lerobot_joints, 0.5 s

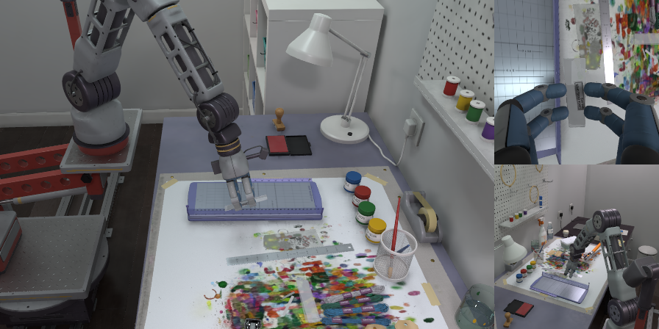R joints 41 27 115 -3 17 50, 748 -384 82, 26 -25 -93, -1 -97 25, 21, tips 18 -20 130, 18 17 131, -18 18 131, -18 -19 131. Torso joints 299. Base. Camera 677 -1245 853, 7 80 -60, 100 -7 2
{"j1.pos": 41.1, "j2.pos": 27.0, "j3.pos": 115.1, "j4.pos": -3.1, "j5.pos": 17.2, "j6.pos": 50.3, "grip.pos": 17, "thumb_x.pos": 18.4, "thumb_y.pos": -19.9, "thumb_z.pos": 130.3, "index_x.pos": 18.4, "index_y.pos": 17.3, "index_z.pos": 130.5, "middle_x.pos": -18.4, "middle_y.pos": 17.5, "middle_z.pos": 130.8, "ring_x.pos": -18.4, "ring_y.pos": -19.3, "ring_z.pos": 131.0, "t1.pos": 299.3, "forward.pos": 0.0, "left.pos": 0.0, "turn_left.pos": 0.0}

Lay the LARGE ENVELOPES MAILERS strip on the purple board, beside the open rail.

{"j1.pos": 33.0, "j2.pos": 34.9, "j3.pos": 105.3, "j4.pos": -0.5, "j5.pos": 38.2, "j6.pos": 59.4, "grip.pos": 15, "thumb_x.pos": 18.4, "thumb_y.pos": -19.3, "thumb_z.pos": 129.9, "index_x.pos": 18.4, "index_y.pos": 14.8, "index_z.pos": 129.3, "middle_x.pos": -18.4, "middle_y.pos": 14.9, "middle_z.pos": 129.5, "ring_x.pos": -18.4, "ring_y.pos": -15.8, "ring_z.pos": 129.3, "t1.pos": 299.3, "forward.pos": 0.0, "left.pos": -0.2, "turn_left.pos": 0.0}
